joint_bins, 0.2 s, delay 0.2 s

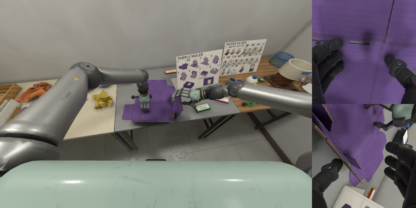R joints 78 63 -105 106 -22 12 63, 548 -164 984, 29 71 -65, 25 60 76, 67, tips 0 -44 145, 23 41 147, 0 41 147, -23 41 147. L joints 83 7 -122 62 -57 10 -30, 590 84 840, -1 0 -100, 100 2 -1, 67, tips 0 43 145, 23 -41 147, 0 -42 147, -23 -41 147. Torso joints 837. Base. Head 0 56. Camera 121 -2 1552, 56 0 -83, 0 -100 0

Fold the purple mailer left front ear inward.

147 117 126 118 95 146 110 136 128 128 128 128 128 128 128 128 128 128 128 128 136 135 137 139 116 133 139 154 128 126 128 128 125 128 128 130 128 128 128 128 128 128 128 128 128 128
